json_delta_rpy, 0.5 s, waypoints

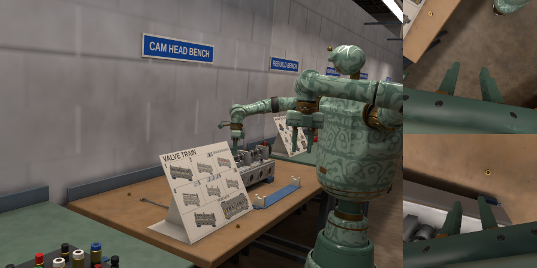R 456 -377 140, -1 0 -100, -24 -97 0, 28. L 433 363 317, 0 0 -100, -97 26 0, 36. Base. Camera 944 1445 534, -16 -97 -16, -99 15 6

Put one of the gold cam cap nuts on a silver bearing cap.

{"right": {"position": {"x": 2.0, "y": -56.0, "z": -87.9}, "rotation": {"roll": 0.0, "pitch": -0.5, "yaw": -27.8}}, "left": {"position": {"x": 0.0, "y": -0.2, "z": 0.0}, "rotation": {"roll": 0.7, "pitch": -0.3, "yaw": 0.2}}, "base": {"forward": 0.2, "left": -0.2, "turn_left": 0.0}}
